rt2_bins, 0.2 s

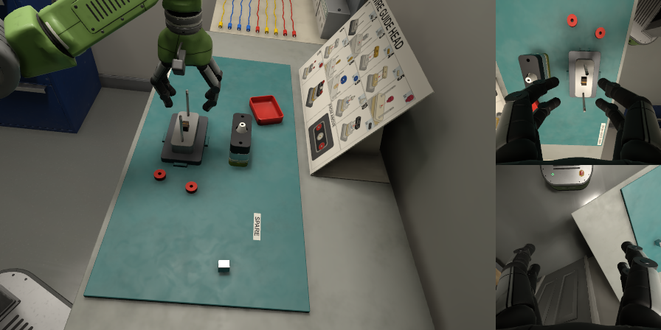R 521 92 191, 0 0 -100, 0 100 0, 126, tips 18 -74 147, 18 74 147, -18 74 147, -18 -74 147. L 339 589 155, 1 1 -100, -88 -47 -1, 58, tips 18 37 147, 18 -37 146, -18 -37 146, -18 37 147. Base. Camera 662 178 580, -25 59 -77, 86 50 11

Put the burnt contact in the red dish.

0 128 128 128 128 128 128 0 128 128 128 128 128 128 128 128 128 128 128 128 121 124 126 128 128 128 138 128 128 128 128 128 128 128 128 128 128 128 128 128 128 128
